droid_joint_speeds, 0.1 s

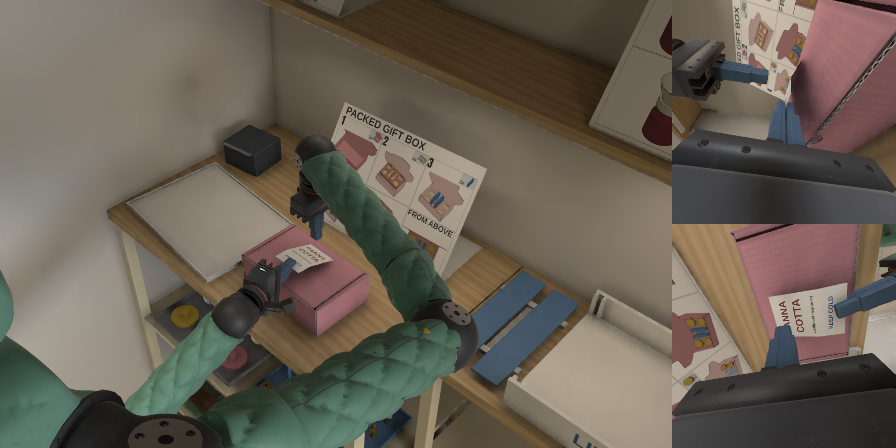R joints 68 25 -70 80 69 -96 -16, 900 -87 149, -1 0 -100, -91 41 1, 0. L joints 8 -5 -25 105 -31 -35 115, 817 -57 115, 98 -15 -12, -11 5 -99, 0. Torso joints 812. Base. Camera -239 -563 1225, 71 27 -65, 36 -93 0

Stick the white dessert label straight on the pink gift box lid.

[-0.03, 0.01, -0.02, -0.03, -0.02, 0.05, -0.03, 1.00, -0.06, 0.00, 0.01, -0.04, -0.06, 0.09, 0.05, 1.00, -0.005, 0.000, 0.000, 0.00]
